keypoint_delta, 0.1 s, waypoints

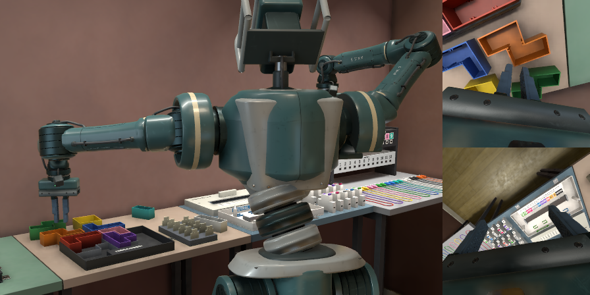R 335 200 1690, 0 100 0, -97 0 -24, 110. L -480 450 1552, 1 100 0, -100 1 -6, 16. Base. Camera 516, 0 15 99, 100 0 0

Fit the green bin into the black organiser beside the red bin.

R500500500 L470502530502499488496499512 B500500500
